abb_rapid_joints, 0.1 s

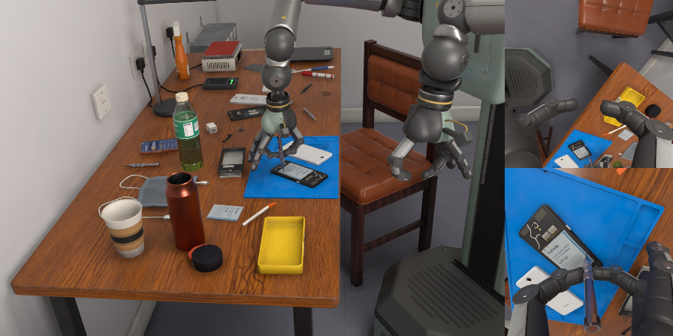R joints 103 31 -113 97 -74 9 166, 541 -176 67, -1 -3 -100, 98 -19 -1, 5, tips 0 -13 129, 23 81 144, 0 10 131, -23 81 144. L joints 137 55 -123 125 -77 14 -25, 473 287 217, 18 1 -98, 98 -2 18, 26, tips 0 23 129, 23 -102 129, 0 -21 131, -23 -102 129. Torso joints 631. Base. Camera 1066 995 770, -31 -81 -49, -92 39 -8
T_ROB_R: MoveAbsJ [103.4,30.8,-113.2,97.2,-74.1,9.2,166.1], vmax, fine, tool0;
T_ROB_R: g_MoveTo 5.0;
T_ROB_R: Set_thumb [0.0,-13.0,128.9];
T_ROB_R: Set_index [23.0,81.0,144.3];
T_ROB_R: Set_middle [0.0,9.8,130.6];
T_ROB_R: Set_ring [-23.0,81.0,144.3];
T_ROB_L: MoveAbsJ [136.9,55.2,-123.3,125.3,-76.9,14.4,-25.3], vmax, fine, tool0;
T_ROB_L: g_MoveTo 26.1;
T_ROB_L: Set_thumb [0.0,23.1,129.1];
T_ROB_L: Set_index [23.0,-102.4,129.1];
T_ROB_L: Set_middle [0.0,-20.7,131.1];
T_ROB_L: Set_ring [-23.0,-102.3,129.3];
Set_torso [630.7];
Set_base [0.0,0.0,0.0];

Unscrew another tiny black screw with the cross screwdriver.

T_ROB_R: MoveAbsJ [103.4,30.7,-113.3,97.2,-74.0,9.1,165.7], vmax, fine, tool0;
T_ROB_R: g_MoveTo 0.0;
T_ROB_R: Set_thumb [0.0,7.8,112.9];
T_ROB_R: Set_index [23.0,81.5,143.9];
T_ROB_R: Set_middle [0.0,-23.3,98.5];
T_ROB_R: Set_ring [-23.0,81.5,143.9];
T_ROB_L: g_MoveTo 26.5;
T_ROB_L: Set_thumb [0.0,23.6,129.2];
T_ROB_L: Set_index [23.0,-102.1,129.1];
T_ROB_L: Set_middle [0.0,-20.9,131.0];
